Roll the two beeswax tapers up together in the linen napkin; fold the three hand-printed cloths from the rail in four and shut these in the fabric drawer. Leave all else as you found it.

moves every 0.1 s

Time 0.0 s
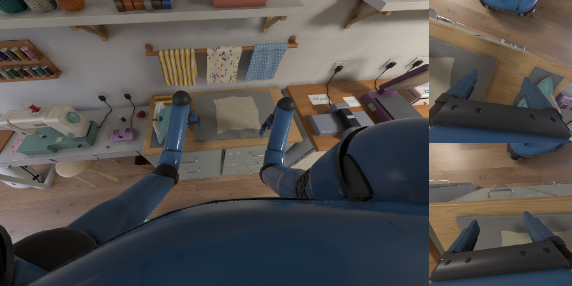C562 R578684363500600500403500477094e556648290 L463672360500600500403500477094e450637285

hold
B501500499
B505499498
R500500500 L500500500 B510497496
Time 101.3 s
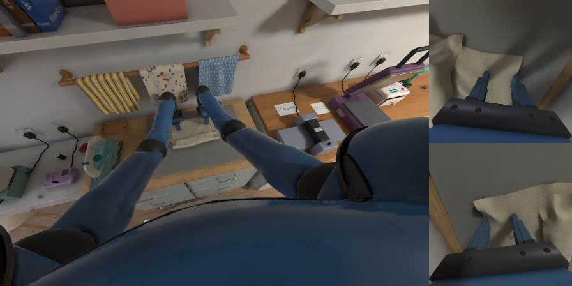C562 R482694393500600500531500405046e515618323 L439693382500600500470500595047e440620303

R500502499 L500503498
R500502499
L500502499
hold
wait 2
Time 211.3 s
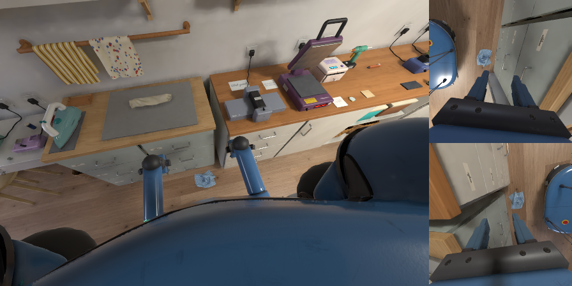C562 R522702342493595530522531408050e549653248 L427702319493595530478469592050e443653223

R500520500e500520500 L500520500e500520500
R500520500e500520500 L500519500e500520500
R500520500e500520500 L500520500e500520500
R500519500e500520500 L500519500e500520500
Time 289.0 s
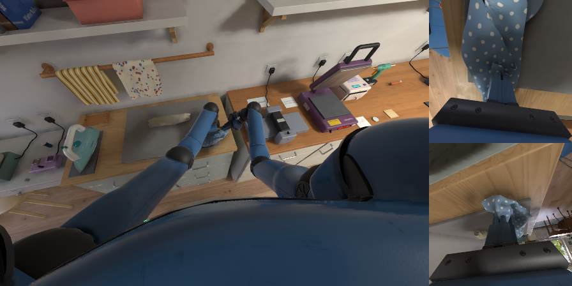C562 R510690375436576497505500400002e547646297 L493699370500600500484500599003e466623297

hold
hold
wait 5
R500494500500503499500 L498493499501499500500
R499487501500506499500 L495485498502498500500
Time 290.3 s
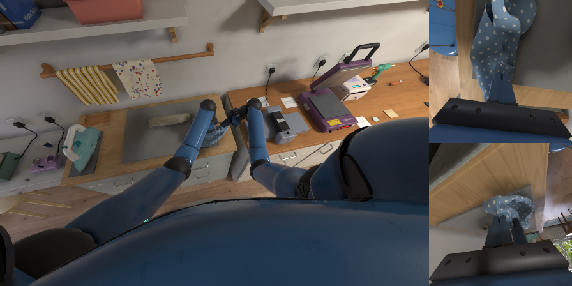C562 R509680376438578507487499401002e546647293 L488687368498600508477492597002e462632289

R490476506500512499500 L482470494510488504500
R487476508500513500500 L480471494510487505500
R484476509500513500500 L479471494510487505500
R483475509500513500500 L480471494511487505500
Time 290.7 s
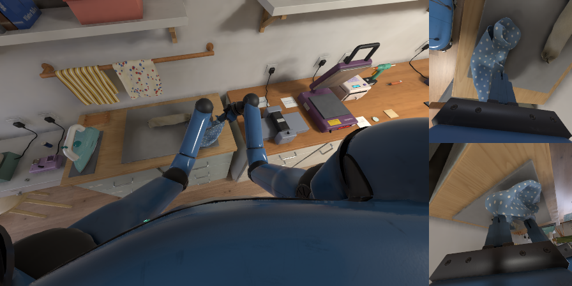C562 R503670379442579519468500405002e543648292 L480673366489597522461476589002e459639281

R483475509501513501500 L481471496511486505500
R483475509501512502500 L483471498511486505500
R484475509502510503500 L484471499512487505500
R484474510503508504500 L486471499513488505500
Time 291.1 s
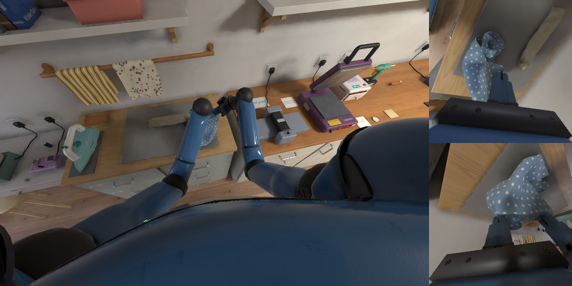C562 R495658384444577531452500413002e540647294 L472660364477591535446458573002e459641276

R482473510504507505500 L487471500514488505500
R482473509504508505500 L487471500514487505500
R482473509504508506500 L487471500514487504500
R483473509504507506500 L488470500513488504500
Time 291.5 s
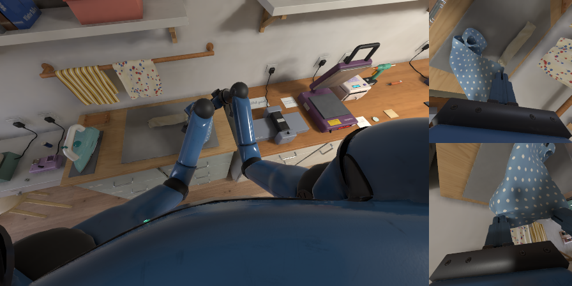C562 R487646388443570542441500419002e537645296 L466647364463580548437441551002e460643274

R484473508503507505500 L489470500513488504500
R485473508502506506500 L490471500514488503500
R484473506499502508500 L491472499513489497500
R484472504496498510500 L493472498512491491500
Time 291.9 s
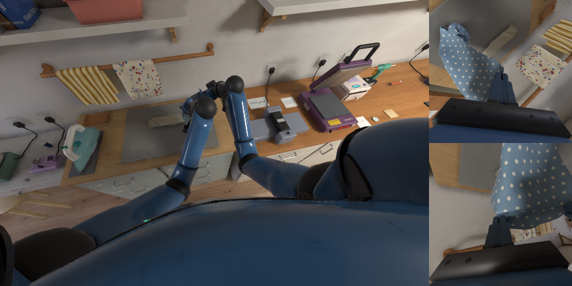C562 R481636391441564548435498424002e534643300 L462636364453569555433432529002e462642274

R484473504494496511500 L494472498512492489500
R484473504494496511500 L494473497512492489500
R485473503494496511500 L495473496512492488500
R486473502494496511500 L496473495512492488500
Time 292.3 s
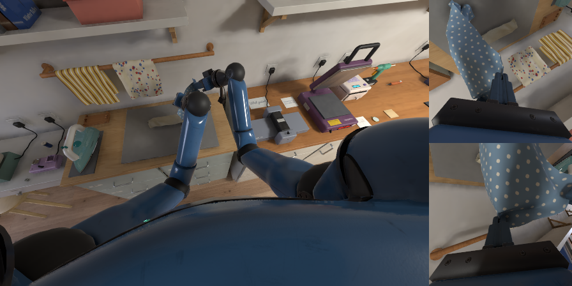C562 R474624393428557540441481421002e533637309 L459624363457566562420441507002e461641275

R488475502494496511500 L497475495511493490500
R491478503495497509500 L497479495509494491500
R494483503497498506500 L498484495507495493500
R496489503498499504500 L498489496505497495500
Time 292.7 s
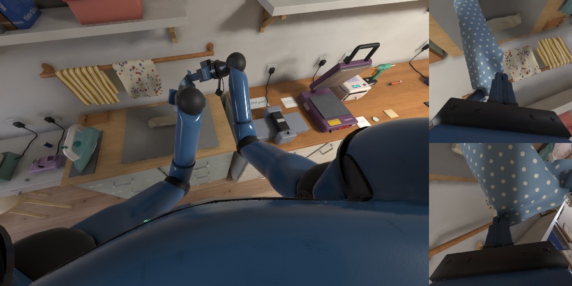C562 R468613393418548529451465420002e532633315 L458613361461562568411455490003e461640277

R499495503 L499494497503498498500
R501499502500502501500
hold
R502501502500501500500
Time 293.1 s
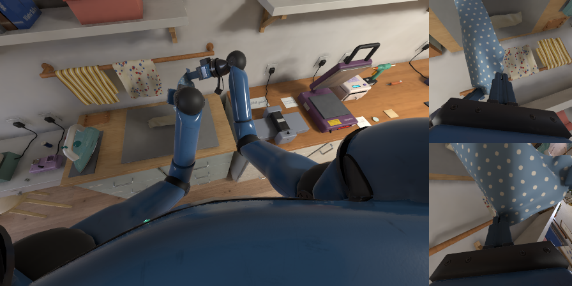C562 R467611393416547528452463420002e532632315 L458611361461561569410458487002e462640277

hold
hold
hold
hold
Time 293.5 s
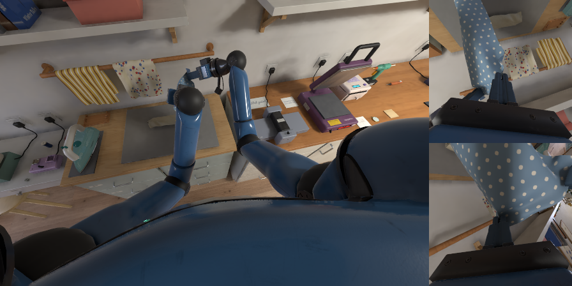C562 R467611393416546528453463420002e532632315 L458611361461561569410458487002e462640277

hold
R501496502e500495499 L500495498e500495499
R501488502e500487499 L500487498e500487499
R502481502e500481500 L500480497e500481500
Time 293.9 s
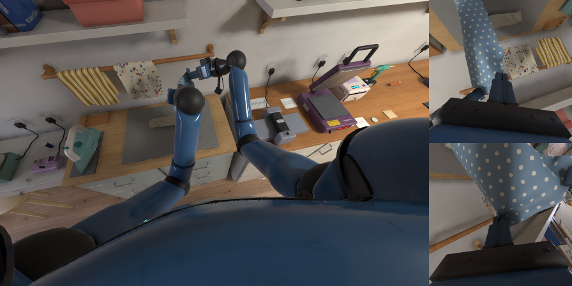C562 R467611393416546528453463420002e532632315 L458611361461561569410458487002e462640277

R502478501e500479501 L500477497e501479501
R502479502e500480500 L500478498e501479500
R501485502e500482498 L500483498e499482497
R501494502 L500492498e499491497
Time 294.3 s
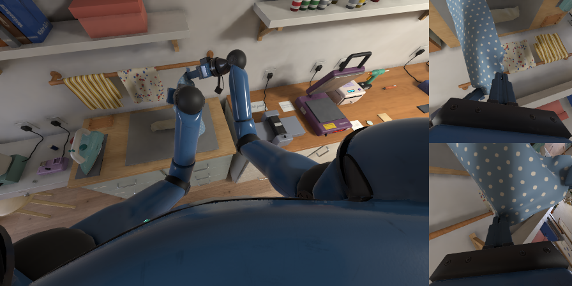C562 R467610393416546528453463420002e532632315 L458611361461561569410458487002e462640278

hold
hold
hold
hold
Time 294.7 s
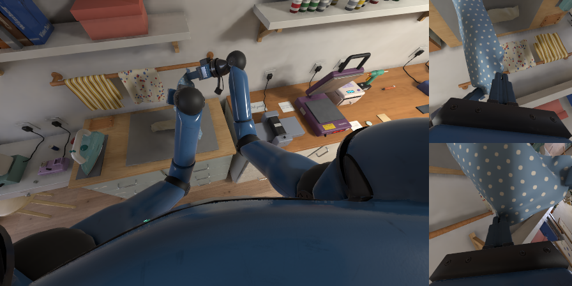C562 R467611393416546528453463420002e532632315 L458611361461561569410458487002e462640277

hold
hold
hold
hold
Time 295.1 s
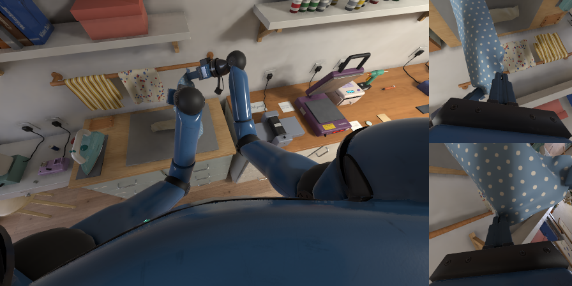C562 R467611393416546528453463420002e532632315 L458611361461561569410458487002e462640277

hold
hold
hold
hold
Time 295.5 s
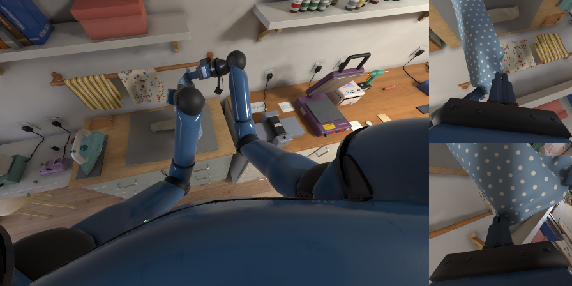C562 R467611393416546528453463420002e532632315 L458611361461561569410458487002e462640277

hold
hold
hold
hold
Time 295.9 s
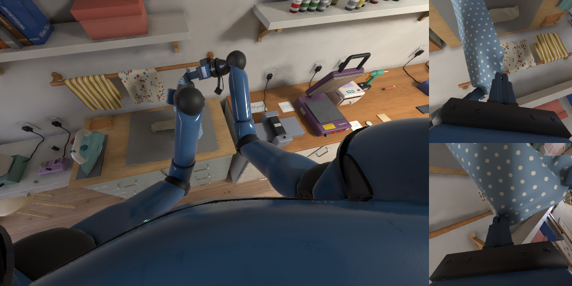C562 R467611393416546528453463420002e532632315 L458611361461561569410458487002e462640277

hold
hold
R502501502
hold
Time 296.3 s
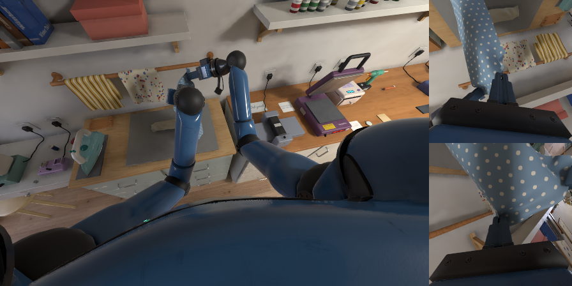C562 R467611393416546528453463420002e532632315 L458611361461561569410458487002e462640277

hold
hold
hold
hold
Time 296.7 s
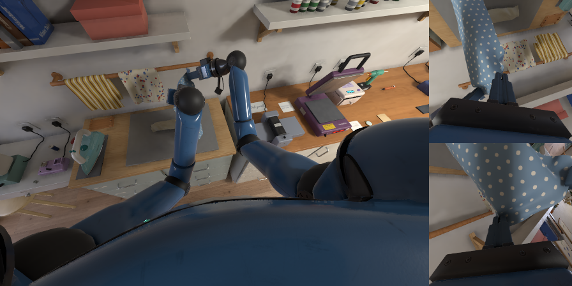C562 R467611393416546528453463420002e532632315 L458611361461561569410458487002e462640277

hold
hold
hold
R501501500 L500500500
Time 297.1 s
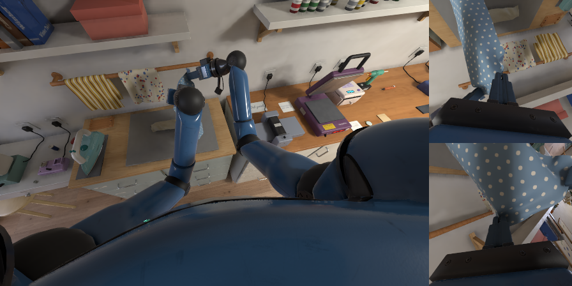C562 R467611393416546528453463420002e532632315 L458611361461561569410458487002e462640277

R500501499 L501500501
R500501499 L501500501
hold
hold
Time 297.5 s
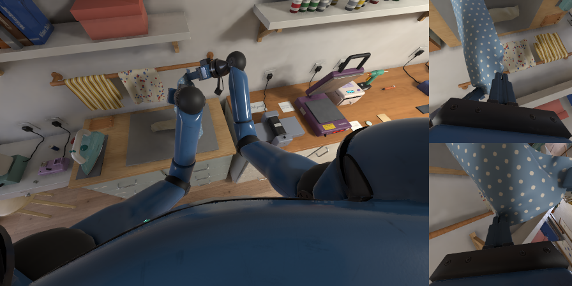C562 R467611393416547529452463420002e532632315 L458611362461561569410457487002e462640278

hold
hold
hold
hold
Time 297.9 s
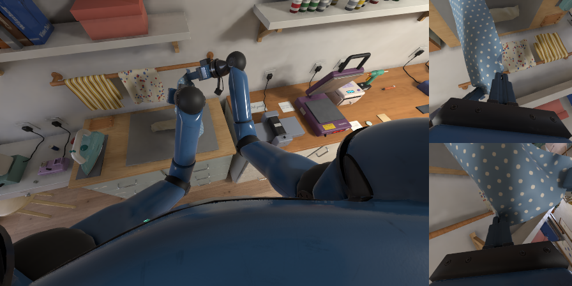C562 R467611393416547529452463420002e532632315 L458611362461561569411457487002e462640278

B499496506
B497488515
L501499499 B494480526
B492473535
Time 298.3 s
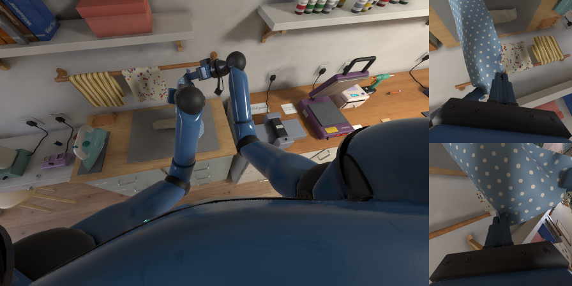C562 R468611393417547529452463420002e533632314 L458611361461561569410458487002e463640277

B491466543
B490460550
B489456556
B488454560
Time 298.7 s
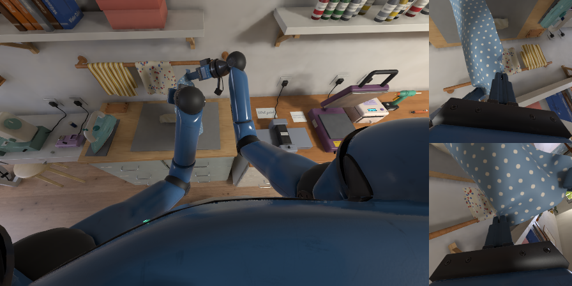C562 R467611393416547529452463420002e532632315 L458611362461561569411457487002e462640278

B488454561
B488454560
B489456557
B490460552
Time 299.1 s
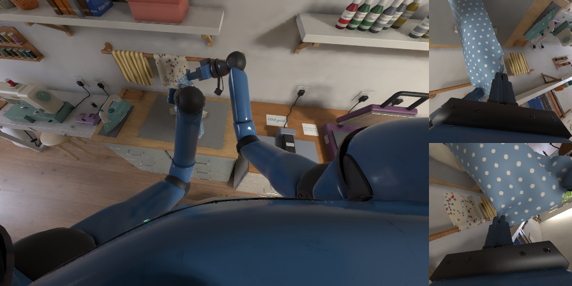C562 R467611393416547529452463420002e532632315 L458611362461561569411457487002e462640278

B491465545
B492471538
B494478529
B496486518
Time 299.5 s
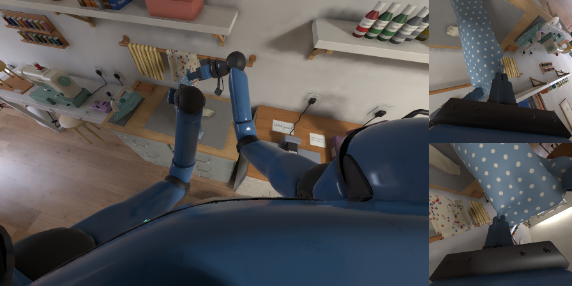C562 R467611393416547529452463420002e531632315 L457611362461561569411457487002e461640278

B498494508
hold
hold
hold
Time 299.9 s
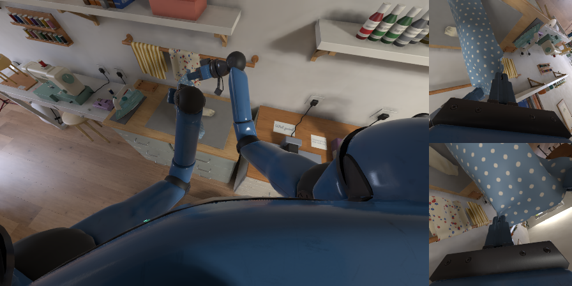C562 R467611393416547529452463420002e532632315 L458611362461561569411457487002e462640278

hold
hold
hold
hold
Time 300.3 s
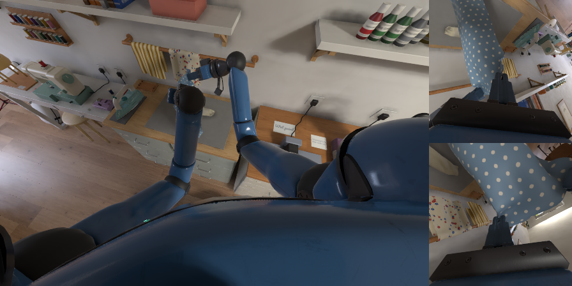C562 R467611393416547529452463420002e532632315 L458611362461561569411457487002e461640278

hold
hold
hold
hold
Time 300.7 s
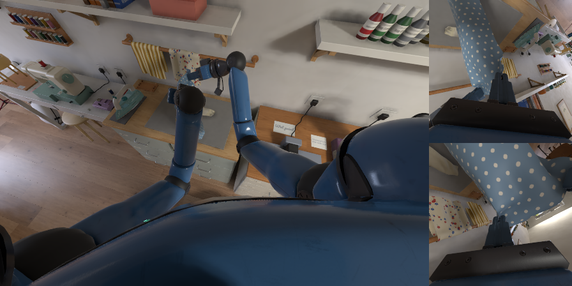C562 R467611393416547529452463420002e532632315 L458611362461561569411457487002e462640278

hold
hold
hold
hold
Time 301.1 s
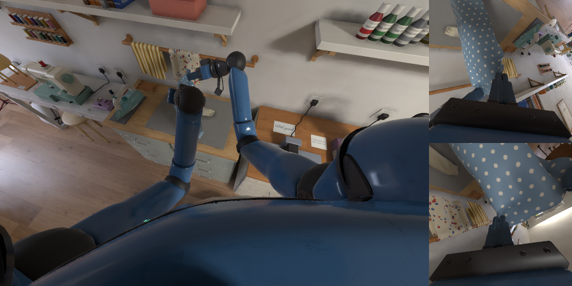C562 R467611393416547529452463420002e532632315 L458611362461561569411457487002e462640278

hold
hold
hold
hold
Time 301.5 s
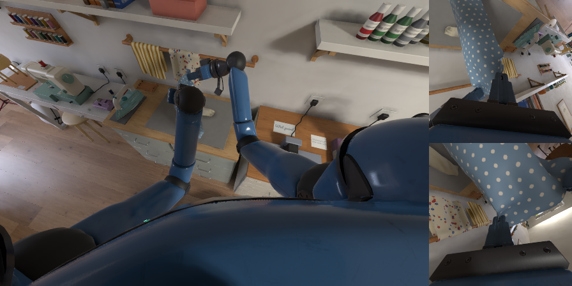C562 R467611393416547529452463420002e532632315 L458611362461561569411457487002e462640278

hold
hold
hold
hold
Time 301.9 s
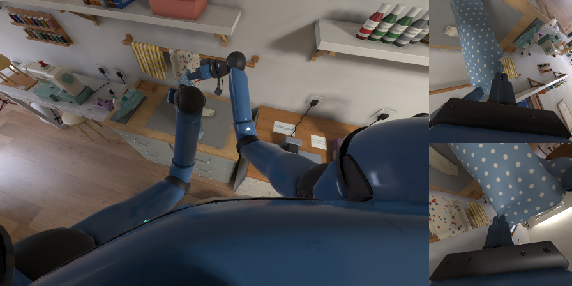C562 R467611393416547529452463420002e532632315 L458611362461561569411457487002e462640278

hold
hold
hold
hold
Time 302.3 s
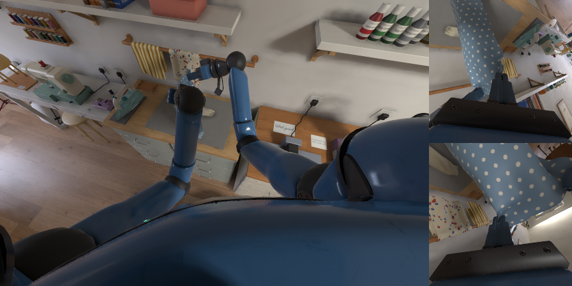C562 R467611393416547529452463420002e532632315 L458611362461561569411457487002e462640278

hold
hold
hold
R502506498501500500500 L502506498
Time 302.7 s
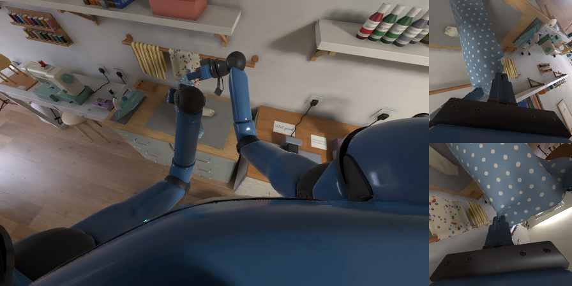C562 R467611393416547529452463420002e532632315 L458611361461561569411457487002e462640278

R504512497503500500500 L505512496501500499500
R508516496504500501500 L508516495502501498500
R512518494503500502500 L512517494502502498500
R517518493502500503500 L517518492502502497500
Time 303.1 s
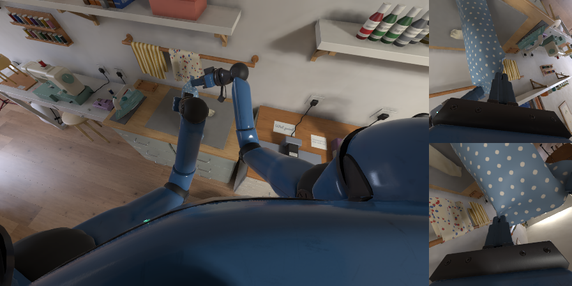C562 R472619391416544531453466419002e535637309 L462619359464560571409460488002e461644272

R522517492502500503500 L522517491502502496500
R524516492502500502500 L524516491502503496500
R524517493501500502500 L524516492502503496500
R523518493 L523518492501503497500
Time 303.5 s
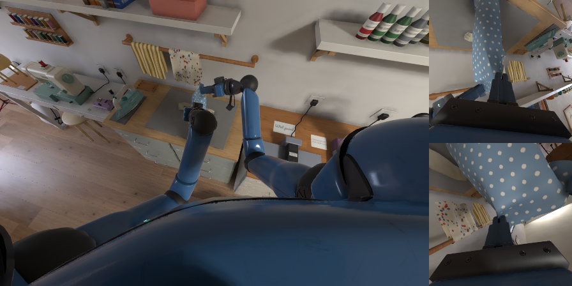C562 R481626388414540532454466418002e540643301 L471626356470560574407465490002e460647264

R522519494 L522519492500503497500
R521520494 L521520493500503496500
R521521494 L520521493500503496500
R521522494 L521521493500504497500
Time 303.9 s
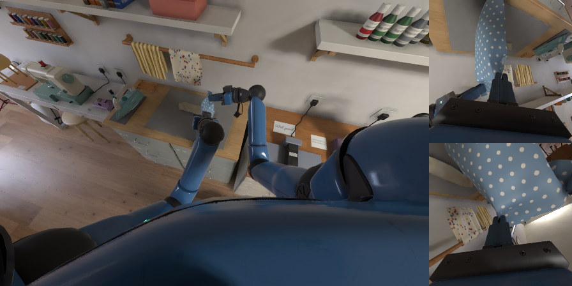C562 R492636384414540532454466418002e545647294 L482636353477562575405470495002e460649258

R521522494 L521521493500504496500
R521522494 L521521493499504496500
R521521495 L521521493499504496500
R521522495500500499500 L521521493498505496500
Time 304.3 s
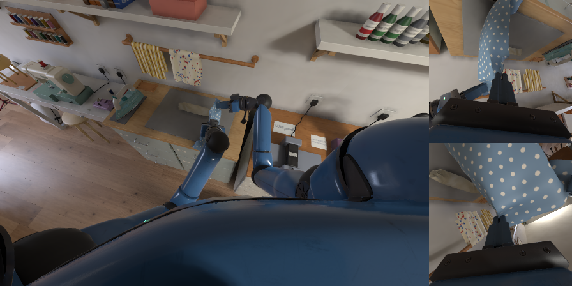C562 R501645382414540532454466418002e548649289 L491646350485564576403475502002e458651253

R521522494499500498500 L521521493498506495500
R521522494498501497500 L522522492497506495500
R521522494498501496500 L522522492496506495500
R522522494498500496500 L522521493496506494500
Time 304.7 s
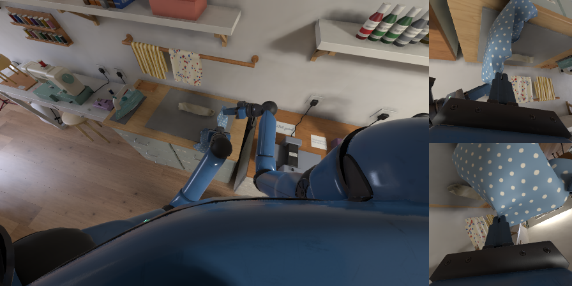C562 R511655379416544531452467419002e550651284 L501655347497568573402483511002e457652250

R522522494497500496500 L522522493495507494500
R522522494497501495500 L522522493494507494500
R521522494497501494500 L521522493494507494500
R519520494497501494500 L519520493494507494500
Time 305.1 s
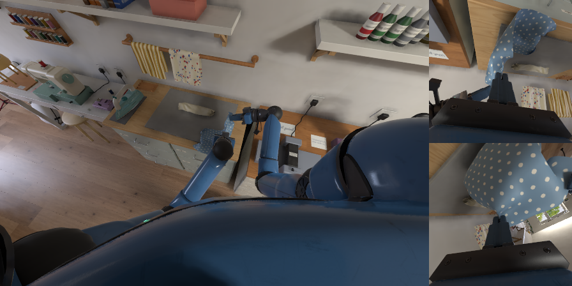C562 R520665376420552530449467421002e551651282 L511665344510574567403493522002e456652249

R516517495497501495500 L517517494495506495500
R512513496497500496500 L513512496496505496500
R509509497 L508508497497504497500
R505504499499500499500 L504504499
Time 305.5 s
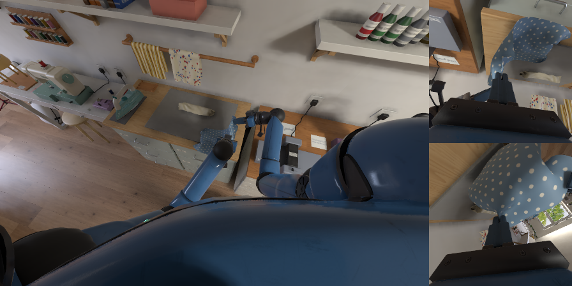C562 R525670374422556528447467422002e552651281 L515670343518576562404499528002e456652249

hold
hold
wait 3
R499499500
hold
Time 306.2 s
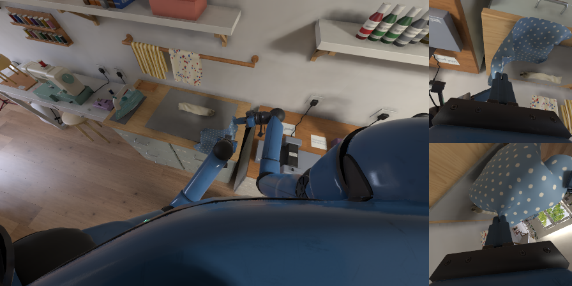C562 R525670374423557528447466422002e552651281 L516670343518577562404499529002e456652249

hold
hold
R504501499500501498500 L504500498498502498500
R510502498499501495500 L510501496496504496500
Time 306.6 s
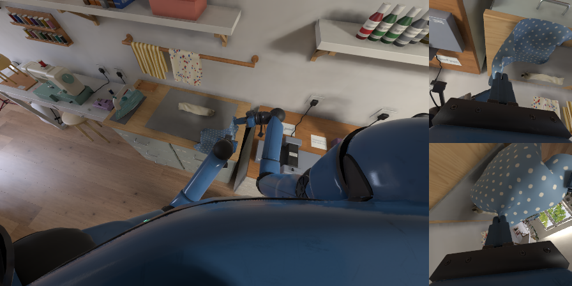C562 R526671374424559529445467423002e552651281 L517671342521577560405502531002e456652249

R517503496498501493500 L516502495493505494500
R522503494498501492500 L521504493492507493500
R524504493498500492500 L524504493492507493500
R525504493498500492500 L525504493492507492500
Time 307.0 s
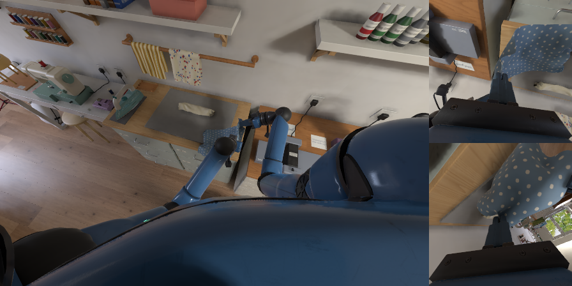C562 R536672371432568527441472424002e554651281 L527672340534581548409515538002e458651252

R524504494497501492500 L524503493491507492500
R523504494497501492500 L523503493492506492500
R517503495498501493500 L517503495494505494500
R510502497499501496500 L510501497496503496500
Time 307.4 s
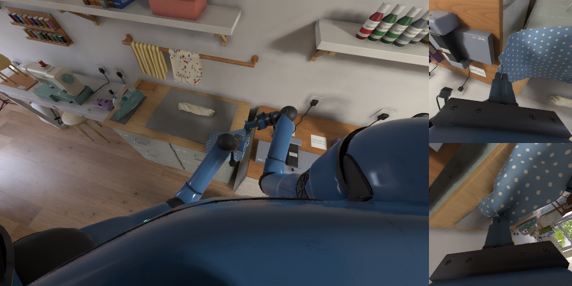C562 R545674369440576526437475426002e555651281 L535674337546581536415529543002e461650256

R504501498500500498500 L505500498
R501500499
hold
hold
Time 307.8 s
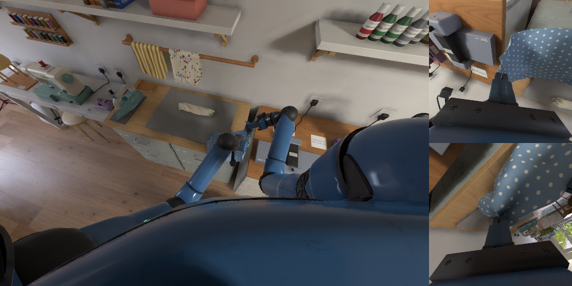C562 R546674369441576525437476426002e555651281 L536674337546581535415530543002e461649257

hold
hold
hold
hold
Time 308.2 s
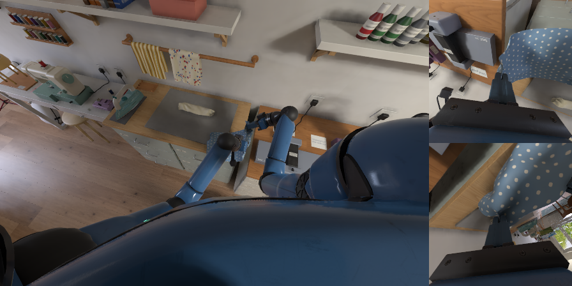C562 R546674369441576525437476426002e555651281 L536674337546581535415530543002e461649256

hold
hold
hold
hold
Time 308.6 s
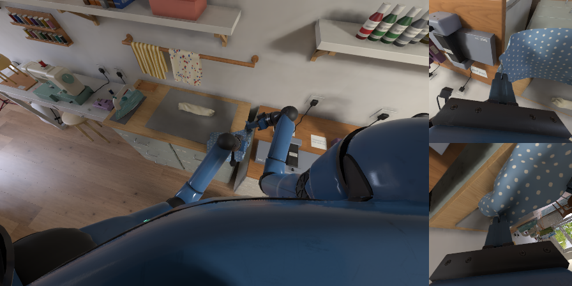C562 R546674369441576525437476426002e555651281 L536674337546581535415530543002e461649256

hold
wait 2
R496493502500500502500 L495494502502499501500
R491486504501499505500 L490487504504498503500
R487480505503499508500 L487481506506497505500
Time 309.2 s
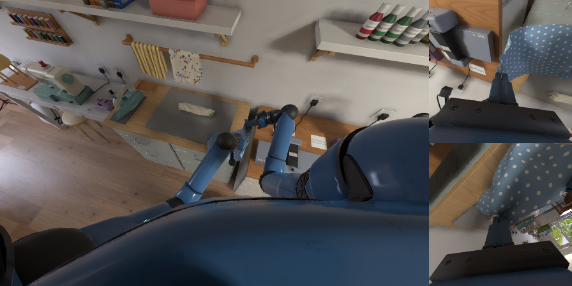C562 R543670370436573526439474425002e555651282 L533670338543581540413525543002e461649256

R484476507503499509500 L484477507508495505500
R482473508504499510500 L482474507509494506500
R481471508504499510500 L481472508509494507500
R480470508503499510500 L480471508508494507500
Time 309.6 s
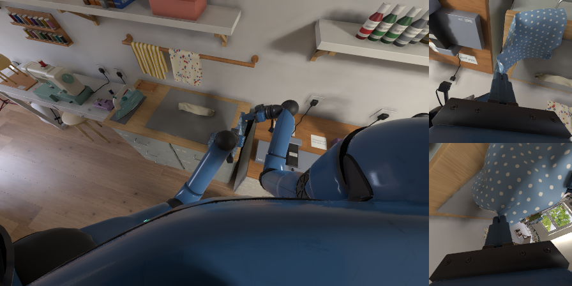C562 R535658373426561528445469423002e556650285 L525658342531578554408511537002e461649256

R479471508503499509500 L479473508508493506500
R479472509503500508500 L479474509507493507500
R480473509502500506500 L479473509506493507500
R480473508502499504500 L479473508505492507500
